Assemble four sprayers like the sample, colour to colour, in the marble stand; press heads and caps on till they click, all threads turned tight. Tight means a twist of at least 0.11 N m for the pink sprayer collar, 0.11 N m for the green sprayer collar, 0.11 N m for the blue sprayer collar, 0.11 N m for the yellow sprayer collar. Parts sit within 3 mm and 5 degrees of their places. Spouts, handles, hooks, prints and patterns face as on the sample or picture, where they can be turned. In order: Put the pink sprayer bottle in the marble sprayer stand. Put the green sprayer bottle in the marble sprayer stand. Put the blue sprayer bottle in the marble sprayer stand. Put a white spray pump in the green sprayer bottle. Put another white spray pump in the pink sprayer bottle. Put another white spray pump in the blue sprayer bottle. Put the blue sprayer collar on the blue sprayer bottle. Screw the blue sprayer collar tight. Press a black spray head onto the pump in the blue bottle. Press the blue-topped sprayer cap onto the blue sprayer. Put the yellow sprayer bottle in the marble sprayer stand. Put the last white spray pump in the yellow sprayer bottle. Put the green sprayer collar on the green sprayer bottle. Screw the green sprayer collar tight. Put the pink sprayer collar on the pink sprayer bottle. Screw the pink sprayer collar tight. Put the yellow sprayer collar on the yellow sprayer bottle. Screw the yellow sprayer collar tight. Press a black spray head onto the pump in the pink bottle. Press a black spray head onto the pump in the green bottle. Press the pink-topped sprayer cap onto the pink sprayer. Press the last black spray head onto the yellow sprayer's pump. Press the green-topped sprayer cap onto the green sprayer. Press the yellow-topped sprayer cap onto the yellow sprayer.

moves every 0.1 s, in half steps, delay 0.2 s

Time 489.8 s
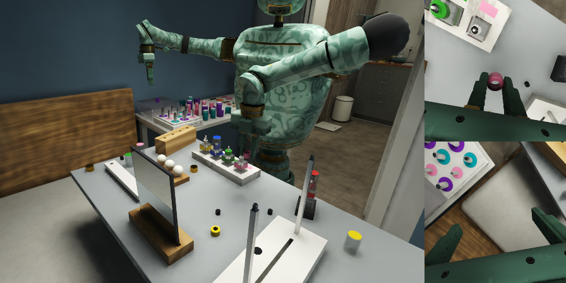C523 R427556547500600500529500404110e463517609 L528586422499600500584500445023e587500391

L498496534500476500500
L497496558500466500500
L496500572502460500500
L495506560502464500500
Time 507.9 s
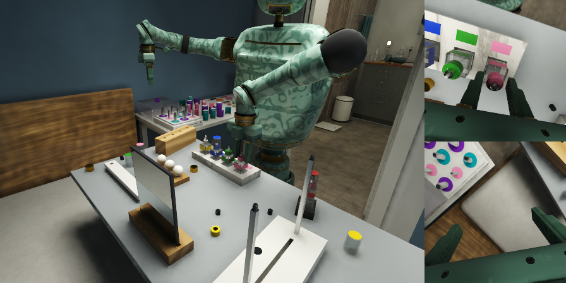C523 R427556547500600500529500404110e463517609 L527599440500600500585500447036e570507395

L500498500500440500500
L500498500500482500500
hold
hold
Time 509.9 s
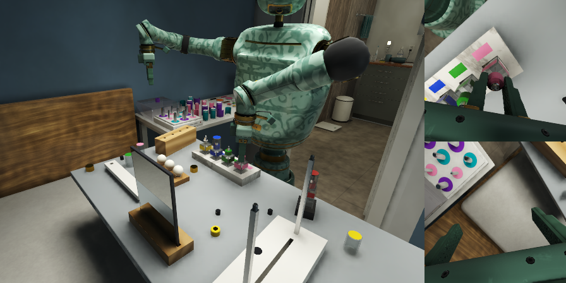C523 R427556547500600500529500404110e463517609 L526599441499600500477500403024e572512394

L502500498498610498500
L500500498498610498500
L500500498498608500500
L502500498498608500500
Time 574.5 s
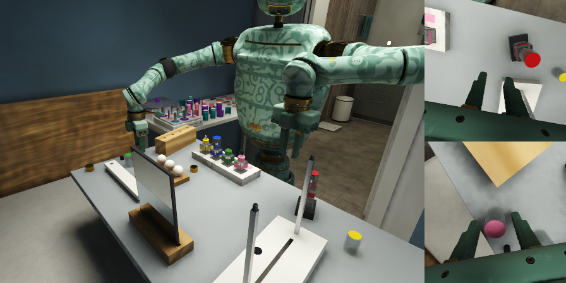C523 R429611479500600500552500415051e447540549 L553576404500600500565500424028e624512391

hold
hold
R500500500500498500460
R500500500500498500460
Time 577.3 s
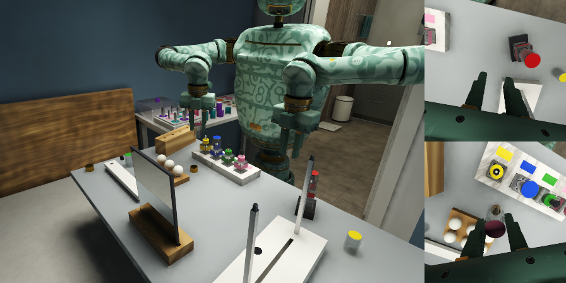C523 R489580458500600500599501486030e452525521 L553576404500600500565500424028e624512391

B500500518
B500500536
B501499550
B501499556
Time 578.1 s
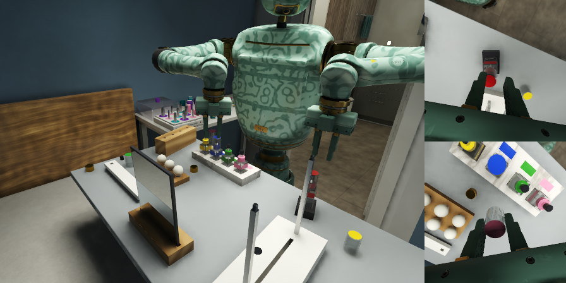C523 R503580442499600500600501506030e454525499 L577576403500600500579500439028e647512403

hold
R522496499500494500500 B500500500
R550494495500488500500
R576494490500484500500
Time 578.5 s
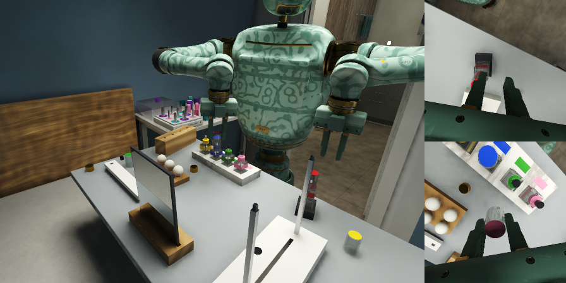C523 R508580440500600500599500511030e457525491 L581576403500600500581500442028e653512406

R588498489500482498500
R568504494498486498500
R542510498498490498500
R520514499500494498500
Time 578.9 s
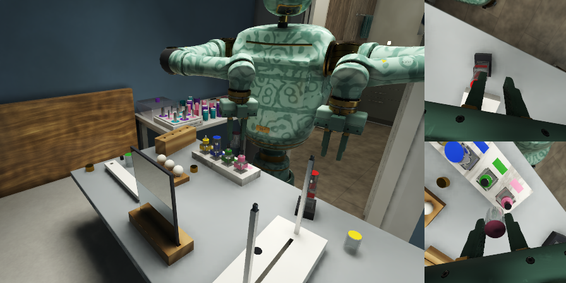C523 R523579438500600501598500522030e464524484 L581576403500600500581500442028e653512406

R506514500
hold
hold
hold
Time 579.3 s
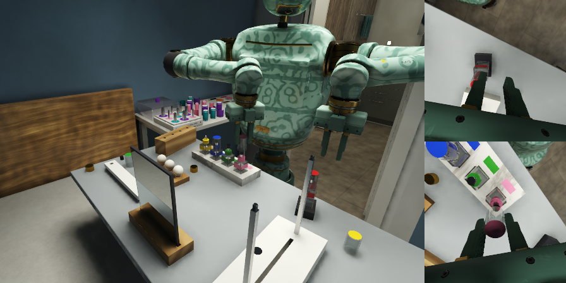C523 R527582438500600500597500525030e468527481 L581576403500600500581500442028e653512406

R500500500
R500500502
R503502510
R503506516e494510506
R501518512e496520506
R500528504e500526504
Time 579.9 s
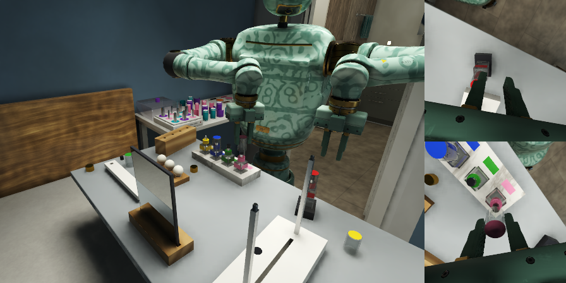C523 R527583439500600500597500525030e467528482 L581576403500600500581500442028e653512406

R500528502
R500522500
R500514500
R500508502
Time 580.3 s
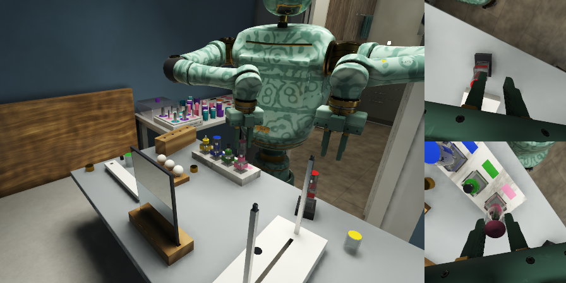C523 R527588440501600500597499525030e467532482 L581576403500600500581500442028e653512406

R500506502
R500508502
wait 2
R500504502
R500500502
R500496502
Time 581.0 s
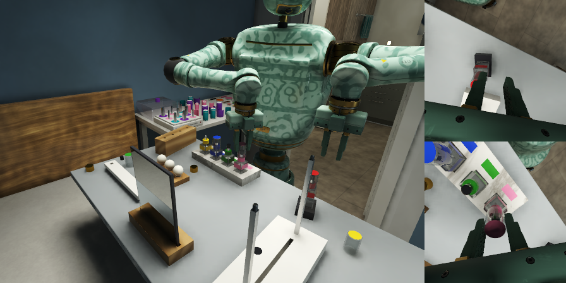C523 R527589440500600500597500525030e467533483 L581576403500600500581500442028e653512406

hold
hold
hold
R500502500
R500504500
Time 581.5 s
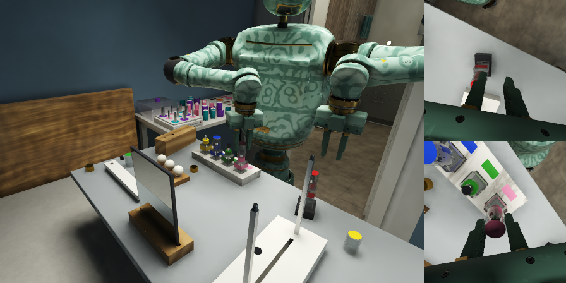C523 R527589440500600500597499525030e467533483 L581576403500600500581500442028e653512406

R502506502
hold
R500506502
hold
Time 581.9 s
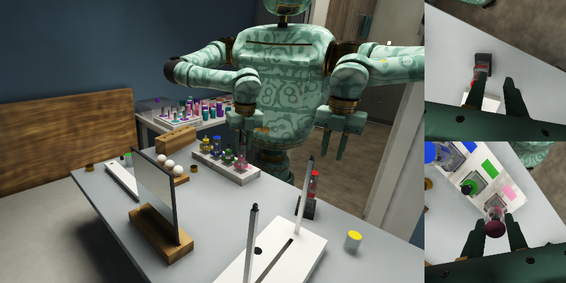C523 R527589440501600500597499525030e467533483 L581576403500600500581500442028e653512406

hold
R500502502
R500500502500500500500
R502496502
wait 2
R500500500
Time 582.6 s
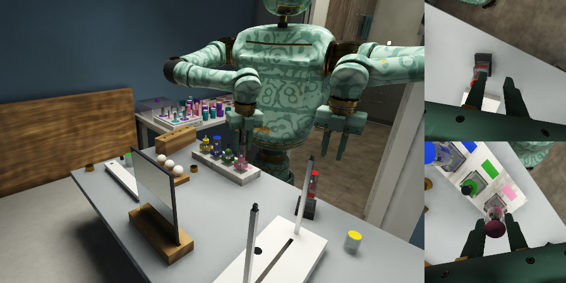C523 R527589440501600500597499525030e467533483 L581576403500600500581500442028e653512406

R500502500
R500504500
R500504502
R500504502
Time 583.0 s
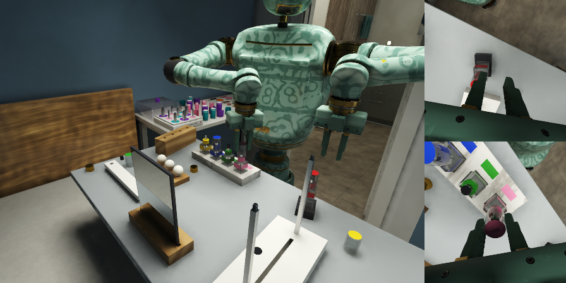C523 R527589440501600500597499525030e467533483 L581576403500600500581500442028e653512406

hold
hold
hold
R500508500
R500518502
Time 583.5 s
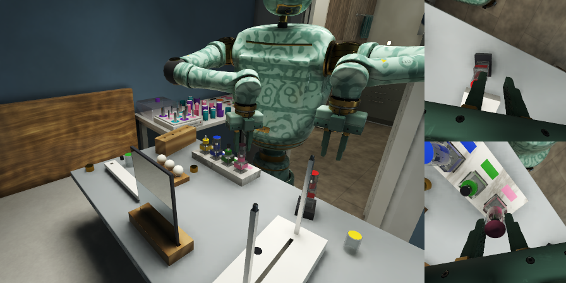C523 R527590440501600500597499525030e467533483 L581576403500600500581500442028e653512406

R500516502
R500510500
R500508500
R500508502
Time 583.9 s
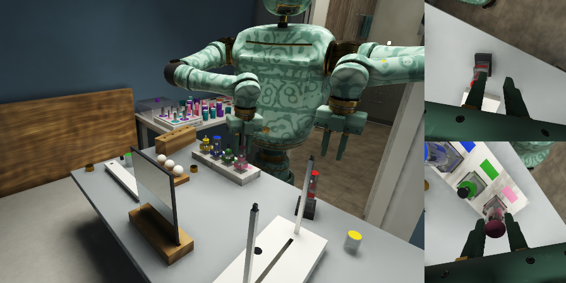C523 R527593440501600500597499525030e467535483 L581576403500600500581500442028e653512406

R500512502
R500516502
R500520502
R500524502
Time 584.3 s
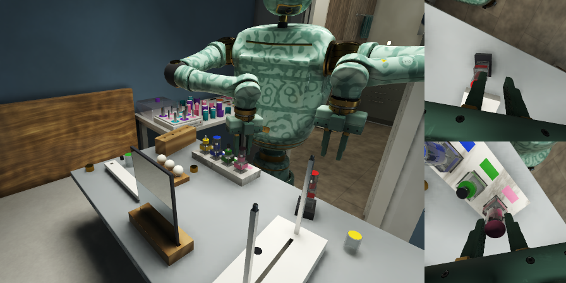C523 R527593440501600499597500525030e467536483 L581576403500600500581500442028e653512406

hold
R500522502
R500512502
R500504502
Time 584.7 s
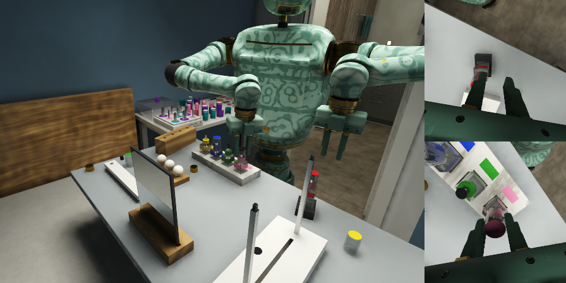C523 R527594440500600500597500525030e468536483 L581576403500600500581500442028e653512406

R500502502
hold
hold
hold
R500502502500500500512
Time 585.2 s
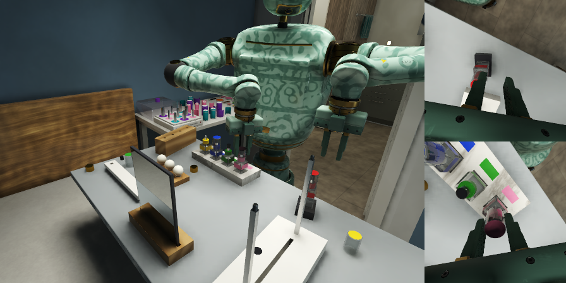C523 R527594440500600500597500525030e468536483 L581576403500600500581500442028e653512406

hold
hold
R500498500
R500494500
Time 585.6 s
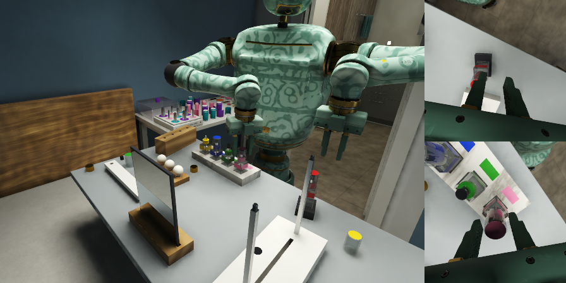C523 R527594440500600500597500525042e468536483 L581576403500600500581500442028e653512406

R500472500
R500450500500498500500e494472498
R494452502500490500500
R480466507500478500500
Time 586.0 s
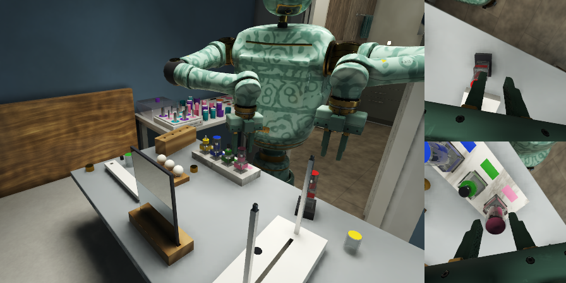C523 R527588440500600499597500526042e467532483 L581576403500600500581500442028e653512406

R447478515500458500500
R415486523500444500500
R399494529502442500500
R393500530502444500500e444526575
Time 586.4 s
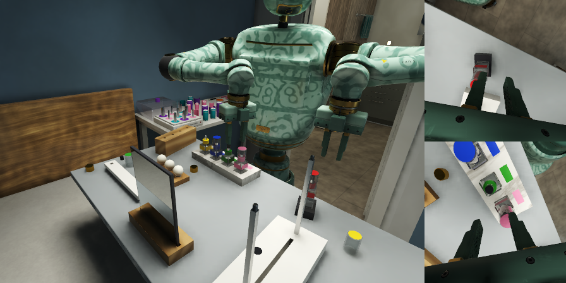C523 R519583442500600499588500548042e462530486 L581576403500600500581500442028e653512406

R391504530500448500500e450530581
R391508530500450500500e458526580
R393510530500450502500e466524576
R393510530500452502500e474522572
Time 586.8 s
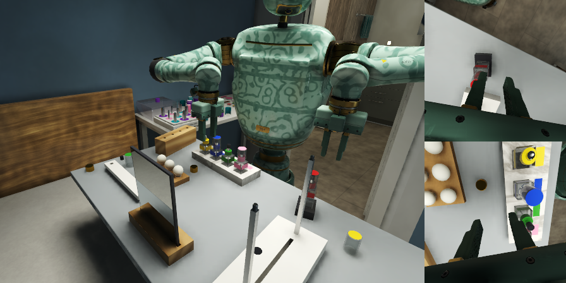C523 R495583448501600499561500579042e450535503 L581576403500600500581500442028e653512406

R393512530502452500500
R393514530500452500500
R395516530500452502500
R395516530500452502500
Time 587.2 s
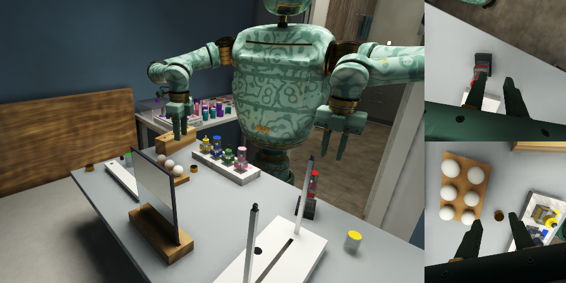C523 R471586454501600500528500596042e443540519 L581576403500600500581500442028e653512406

R395518528500452500500
R395522528500452500500
R395524528500450502500
R397526528500450502500e505524520
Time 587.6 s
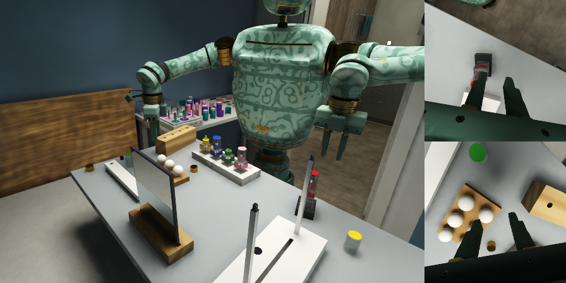C523 R448589460501600500492500600042e441544531 L581576403500600500581500442028e653512406

R399532527500448500500
R405538525500446500500
R419544522498446502500
R441546515498452502500
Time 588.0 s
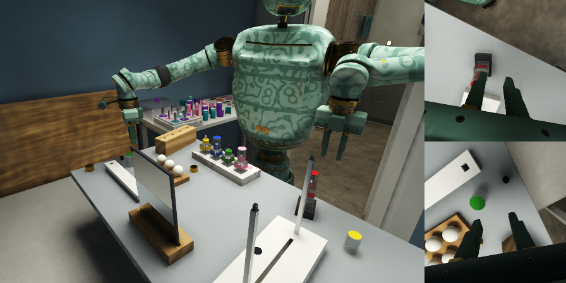C523 R422597467501600501450500587042e442549536 L581576403500600500581500442028e653512406

R468538508500468502500
R490526501500486502500
R500514496
R502504498498498500500
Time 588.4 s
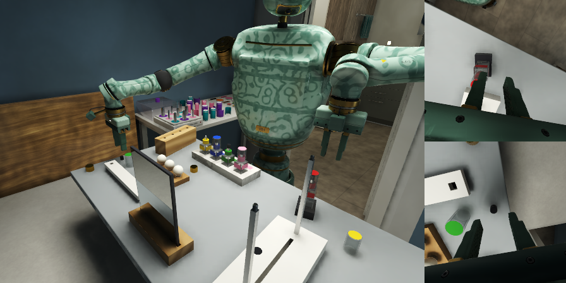C523 R413605469500600501431500572042e444552535 L581576403500600500581500442028e653512406

hold
hold
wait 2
R502498500
hold
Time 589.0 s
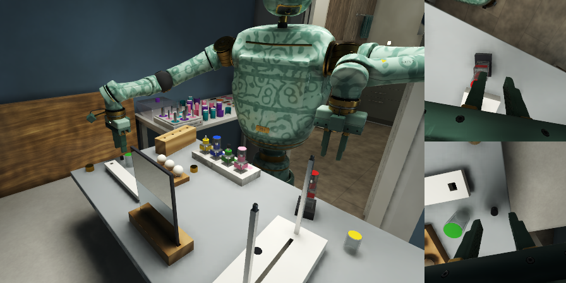C523 R413606469500600500430500571042e444553535 L581576403500600500581500442028e653512406

hold
R500518498500500500490
R500536496
R500540498
R500534500
R500522502
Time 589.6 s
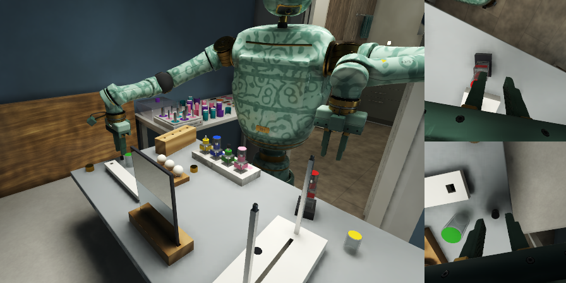C523 R413610468500600500430500571032e445555534 L581576403500600500581500442028e653512406

R500514502
hold
hold
hold
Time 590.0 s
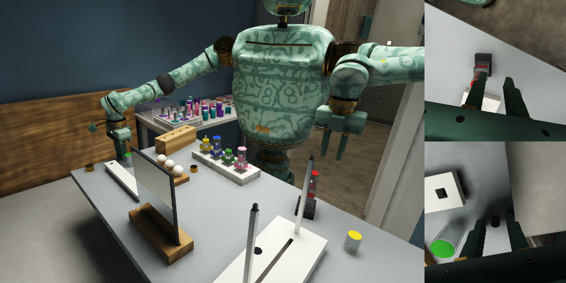C523 R413616468500600500430500571032e447557533 L581576403500600500581500442028e653512406

R500498500500500502468
hold
hold
hold
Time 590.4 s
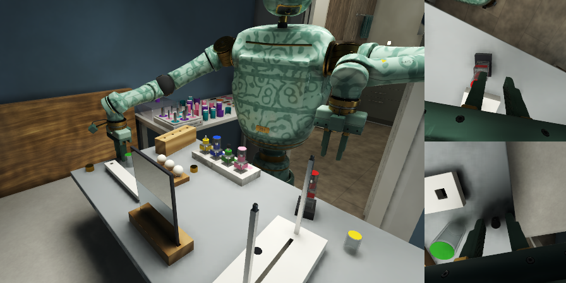C523 R413616468500600500430500571032e447557533 L581576403500600500581500442028e653512406

hold
hold
R500486500500502500500
R500464500500506500500
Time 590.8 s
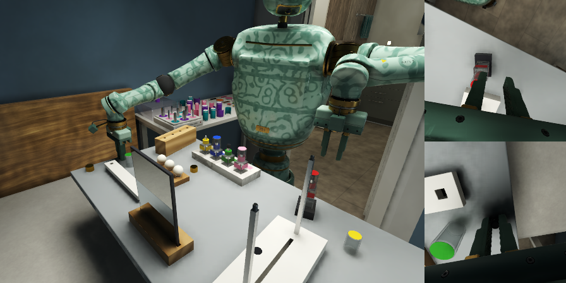C523 R413616468499600500430500571013e447557533 L581576403500600500581500442028e653512406

R510446497500522500500
R524438493500546500500
R539442486500560500500
R551450483500566500500
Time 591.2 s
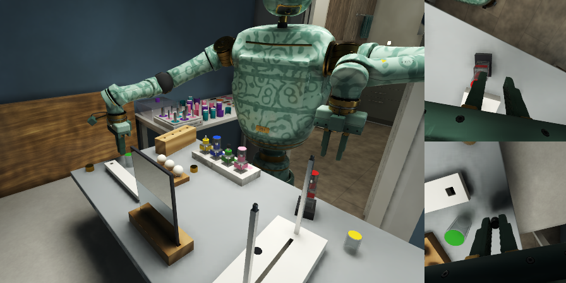C523 R415606467499600499444500583013e444553534 L581576403500600500581500442028e653512406

R561456481500570498500
R565462482500570498500
R567464484500570500500
R571468486500568500500
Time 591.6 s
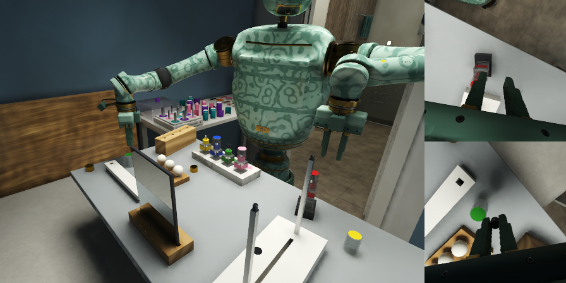C523 R428596463499600499493501600013e442549535 L581576403500600500581500442028e653512406

R573472488500568498500
R574474492500568498500
R576476496500570498500
R576478498500570500500
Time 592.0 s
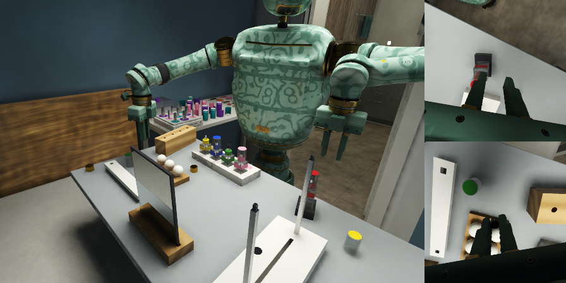C523 R442590461499600500537501593013e441545534 L581576403500600500581500442028e653512406

R576480502500570500500
R576482506500570498500
R575484510500568498500
R573486512500568498500
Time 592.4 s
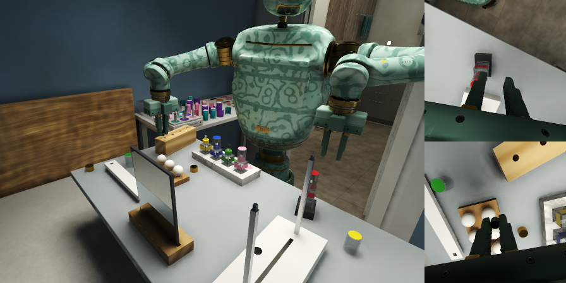C523 R458586462499600500579501561013e440540532 L581576403500600500581500442028e653512406

R573490516500570500500
R573492518500570500500
R571492522500570498500e501486484
R567496524500570498500
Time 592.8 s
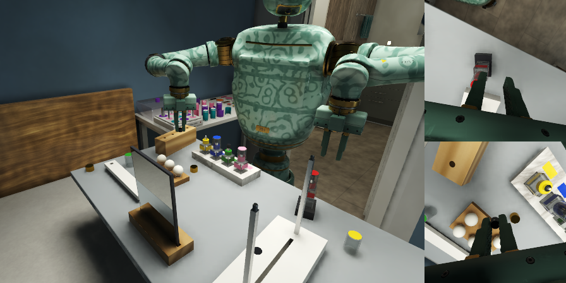C523 R476583465499600499600501506013e439533528 L581576403500600500581500442028e653512406

R562500527500568500500
R559506525500568500500
R549512523500566500500
R537518520500562498500
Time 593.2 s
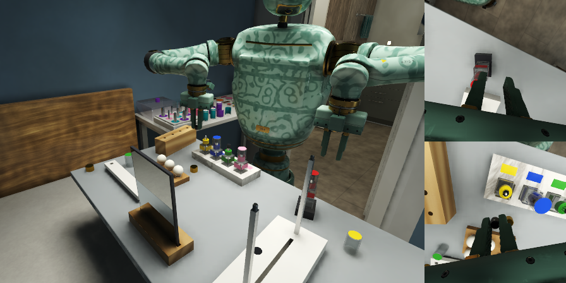C523 R488583471499600500592501461013e439530525 L581576403500600500581500442028e653512406

R525520513500548498500
R510518505500526500500
R502512502500510500500
hold
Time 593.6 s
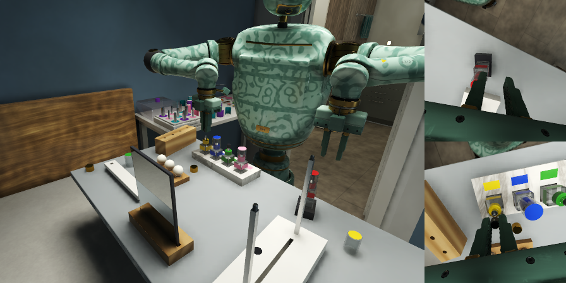C523 R496587474500600500569500428013e440529522 L581576403500600500581500442028e653512406

hold
hold
hold
R500508502
R498514502
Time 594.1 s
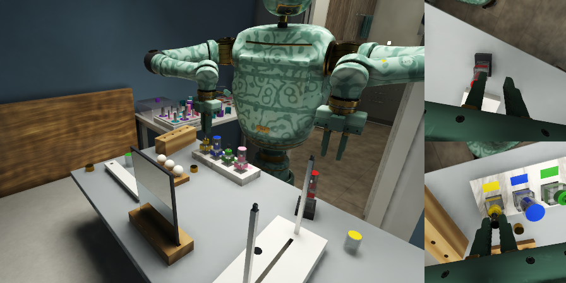C523 R496588474500600500567500426013e440530522 L581576403500600500581500442028e653512406

R498514502
R498510502
R500508502
R500506500e502512502
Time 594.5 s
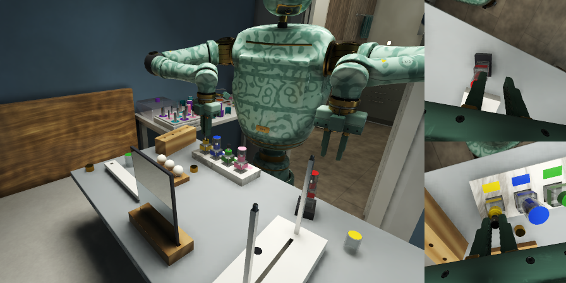C523 R495591475500600500568500426013e440532522 L581576403500600500581500442028e653512406

R500506500
R500508500
hold
hold
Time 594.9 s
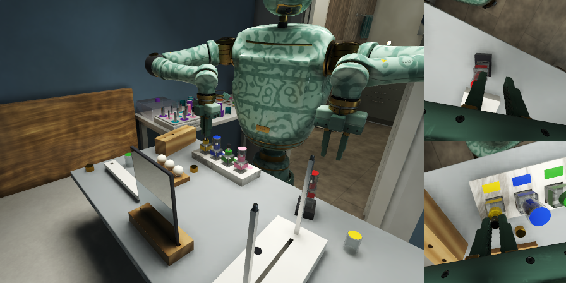C523 R495592475500600500568500426013e441534523 L581576403500600500581500442028e653512406

R500510500
R500514502
R500518502
R500518500
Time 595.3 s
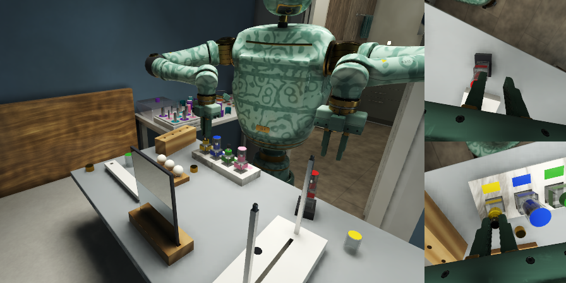C523 R495592475500600500568500426013e441534523 L581576403500600500581500442028e653512406

R498516502
R498514502
R498508502
R500502502
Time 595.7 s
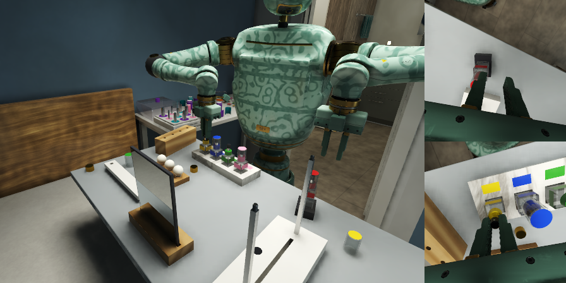C523 R495593474500600499568499426013e441534523 L581576403500600500581500442028e653512406

R500502502
hold
hold
R500500500500500500500
hold
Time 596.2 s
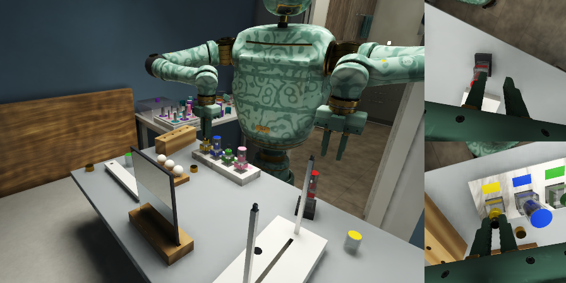C523 R495593475500600499568499426013e441534523 L581576403500600500581500442028e653512406

hold
hold
R500500502500500500515
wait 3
R500492500
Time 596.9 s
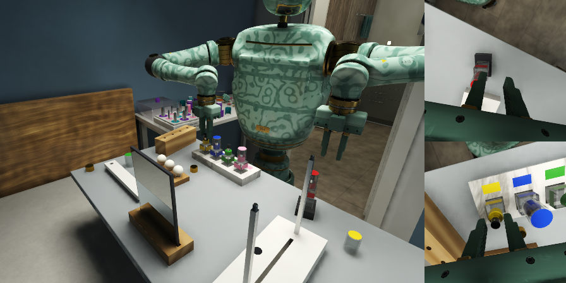C523 R495593475500600500568499426028e441534523 L581576403500600500581500442028e653512406

R500474500
R498462500
R492464496
R474472493500498500500
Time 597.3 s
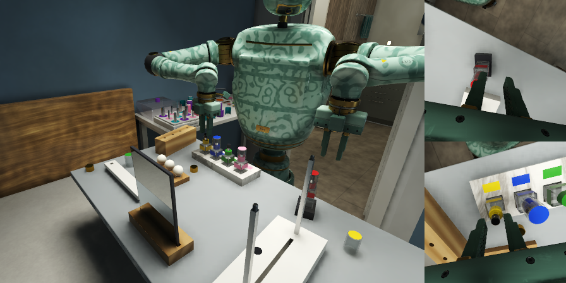C523 R495588475500600499568500426028e440531523 L581576403500600500581500442028e653512406

R441482487
R415490481500496500500
R405496479
R403502477500496500500
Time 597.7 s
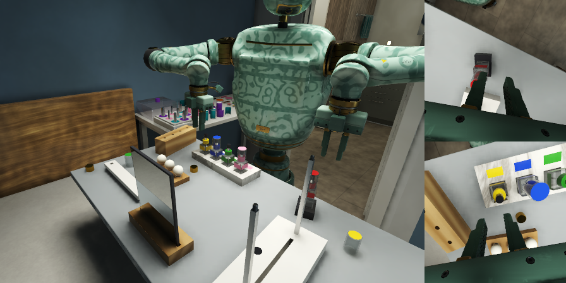C523 R486584472500600499568500427028e439528527 L581576403500600500581500442028e653512406

R401506477
R401510477500498502500
R401514477500498502500
R403516477500496502500
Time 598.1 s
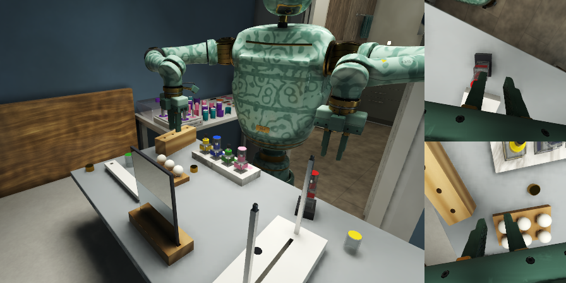C523 R464584467501600500570499429028e437528534 L581576403500600500581500442028e653512406

R403518477
R405522477500496502500
R407526477
R417532480498498502500
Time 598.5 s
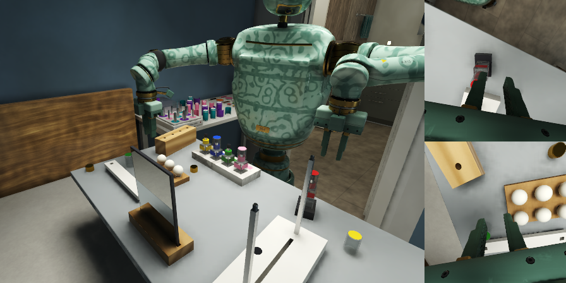C523 R440589460501600500572500431028e438531533 L581576403500600500581500442028e653512406

R437532485498498502500
R461530490500498502500
R484524493
R496516498
